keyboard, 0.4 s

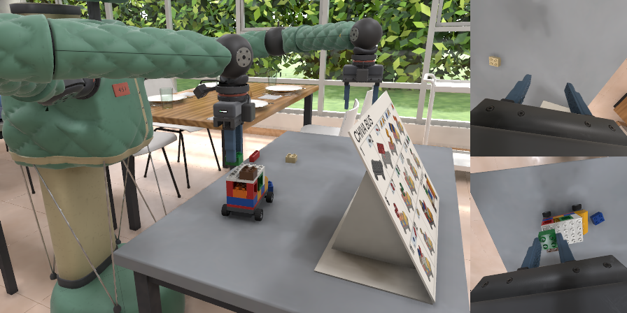R -8 258 775, 0 100 0, 34 0 94, 30. L 377 228 1123, 0 100 0, 94 0 -34, 67. Base. Camera 1154, -1 32 95, 100 2 0

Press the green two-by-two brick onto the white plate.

R> f10 x10
